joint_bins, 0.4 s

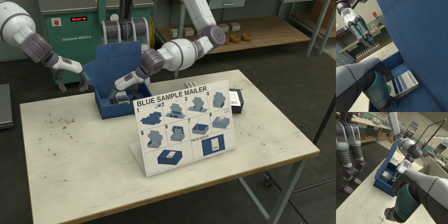R joints 58 78 -58 105 115 -67 -74, 506 -406 162, -6 0 -100, 2 100 0, 51, tips 21 23 153, 30 94 154, 6 94 154. L joints 57 19 -67 99 64 -66 -25, 507 -178 44, -7 0 -100, 2 100 0, 58, tips 21 -21 153, 30 -99 155, 6 -99 155. Torso joints 531. Base. Camera 1746 -535 1019, -71 34 -62, 37 93 8

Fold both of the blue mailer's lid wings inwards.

128 128 128 128 128 128 128 108 128 128 128 128 128 128 128 128 128 130 128 130 132 129 124 132 138 128 127 128 128 128 128 128 129 128 128 128 128 128
